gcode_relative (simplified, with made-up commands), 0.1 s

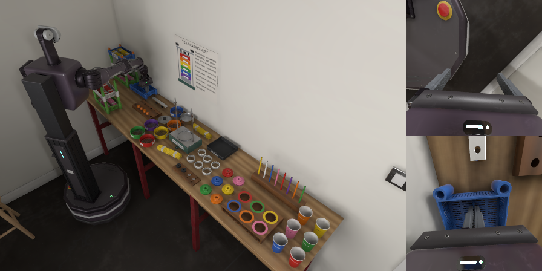R 649 -261 812, 1 0 -100, -86 51 -1, 2. L 74 293 393, 0 0 -100, 0 100 0, 110. Base. Camera -1187 -1265 2101, 72 20 -66, 26 -96 0

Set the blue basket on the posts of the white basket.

T1 G91 G1 X-0.2 Y0.0 Z21.1 A0.0 B0.0 C0.0 S0.0
